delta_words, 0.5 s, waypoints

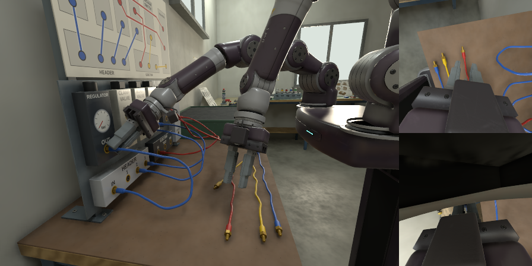R -213 145 461, -57 55 -60, 13 79 60, 11. L 72 217 398, -27 91 -31, -82 -5 56, 25. Base. Camera 330, -1 25 97, 100 4 0

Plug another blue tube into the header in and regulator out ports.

R right 0 tipaway 0 open 14 L right 3 down 1 near 1 ccw 1 B499500500
